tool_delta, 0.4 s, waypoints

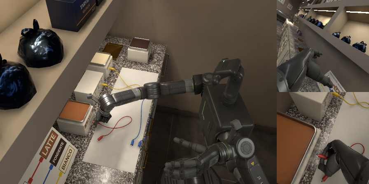R -194 1110 822, -43 81 -41, 20 53 83, 3, tips 18 34 106, 19 58 108, 7 44 64, -10 43 57, -22 41 52. L 138 649 381, -94 16 31, 34 21 92, 96, tips 15 12 123, 21 -106 124, 4 -106 125, -13 -107 122, -28 -104 102. Base. Camera 2046, 3 71 70, 100 -4 0

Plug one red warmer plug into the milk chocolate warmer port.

R513500505500500500497t500502499i501497499m500500500r500500500l500500500 L500500500500500500500 B500500500
